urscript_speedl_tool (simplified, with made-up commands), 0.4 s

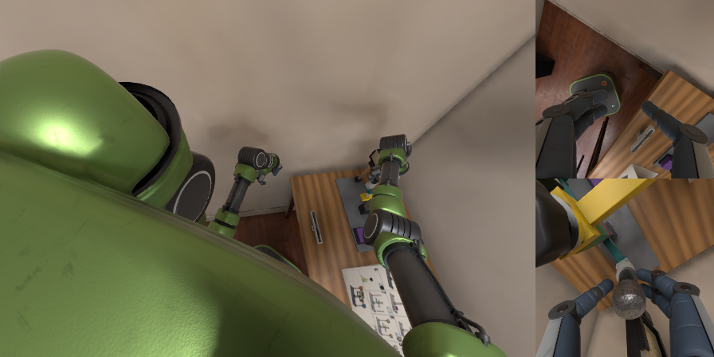R 500 799 380, -4 100 1, -93 -4 37, 32, tips 0 -24 145, 12 24 147, -12 25 147. L 5 796 391, 0 100 0, 84 1 54, 46, tips 0 32 145, 12 -31 146, -12 -31 147. Base. Camera 1029, 0 90 43, 100 0 0

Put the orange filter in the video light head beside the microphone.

right: speedl(in_tool([0.001, -0.003, -0.119, -0.01, -0.02, 0.04]), a=5)
right: rq_move(143)
right: set_thumb([0.000, -0.004, 0.002])
right: set_index([0.000, 0.004, 0.000])
right: set_middle([0.000, 0.000, 0.000])
left: speedl(in_tool([0.000, 0.000, 0.000, 0.00, 0.00, 0.00]), a=5)
left: rq_move(161)
left: set_thumb([0.000, 0.000, 0.000])
left: set_index([0.000, 0.000, 0.000])
left: set_middle([0.000, 0.000, 0.000])
set_base([0.000, 0.000, 0.000])
